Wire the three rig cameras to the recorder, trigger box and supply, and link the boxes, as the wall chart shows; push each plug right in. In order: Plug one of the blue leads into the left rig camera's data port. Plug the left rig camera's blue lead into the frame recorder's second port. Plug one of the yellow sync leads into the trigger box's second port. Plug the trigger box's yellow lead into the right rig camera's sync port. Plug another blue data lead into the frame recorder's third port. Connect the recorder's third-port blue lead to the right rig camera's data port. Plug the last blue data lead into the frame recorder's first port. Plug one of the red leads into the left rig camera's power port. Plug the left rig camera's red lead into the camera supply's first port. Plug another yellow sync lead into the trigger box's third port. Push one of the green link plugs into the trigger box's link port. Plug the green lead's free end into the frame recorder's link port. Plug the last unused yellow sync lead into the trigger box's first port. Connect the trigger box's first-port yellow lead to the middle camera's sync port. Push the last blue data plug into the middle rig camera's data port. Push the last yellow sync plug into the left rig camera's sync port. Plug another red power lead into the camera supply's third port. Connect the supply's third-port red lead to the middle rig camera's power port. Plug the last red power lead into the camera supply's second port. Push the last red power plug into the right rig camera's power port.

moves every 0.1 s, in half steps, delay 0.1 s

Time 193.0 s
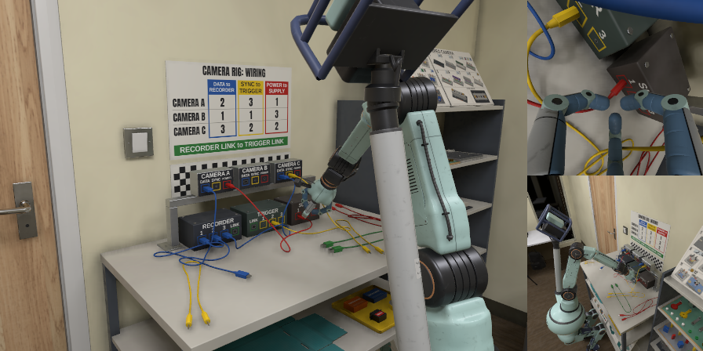C512 R537599575464578551549469582018t500483633i514508632m485509632e579505470

R517468482499486493500
R522468478499474486500
R523476476500460479500
R520482477500448475500
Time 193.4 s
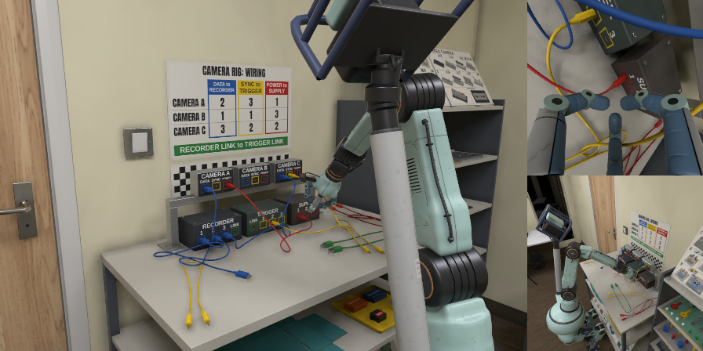C512 R540594571463580547539467586018t500483633i514508632m485509632e580503466

R522488478499442474500
R522488478499442474500
R522488478498442476500
R522490478497440477500
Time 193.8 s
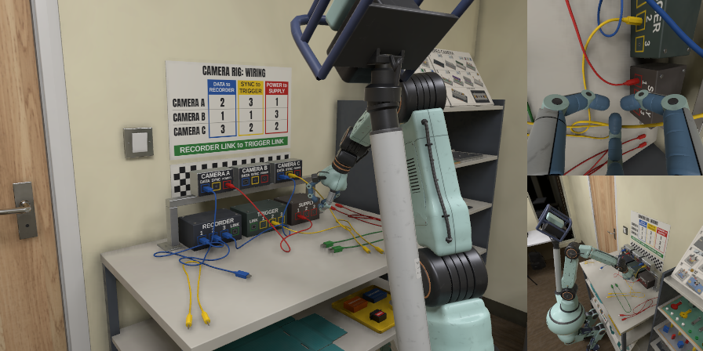C512 R545590565463588530488464592018t500483633i514508632m485509632e581503465

R522492478496440479500
R522494478496438479500
R523496476495438481500
R521500475493440484500
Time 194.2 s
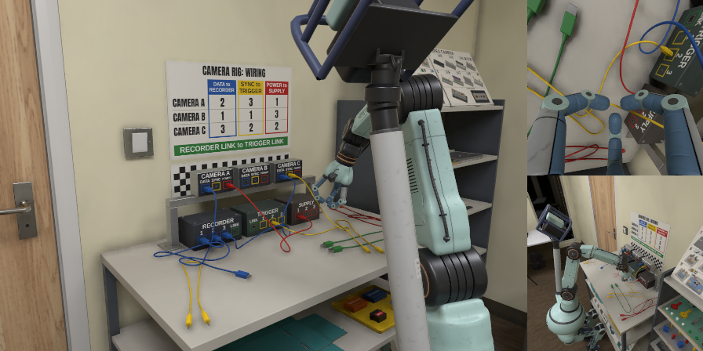C512 R550588559467594511443471577018t500483633i514508632m485509632e581504468

R521500475492438486500
R523500476491438488500
R524500474490440490500
R522500473489438491500
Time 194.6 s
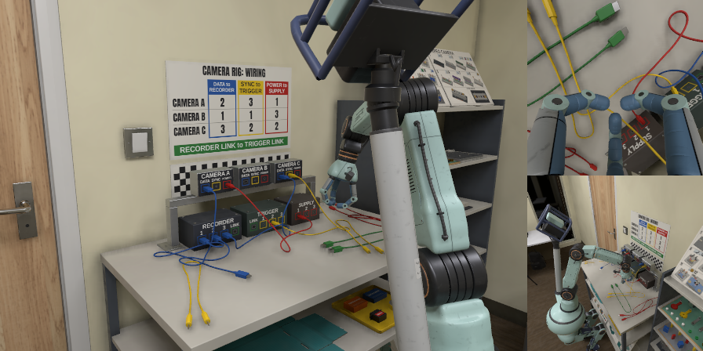C512 R555588554475597494415480549018t500483633i514508632m485509632e581505473

R522502473488438493500
R524504474485438494500
R521508475481440496500
R521514475480440498500
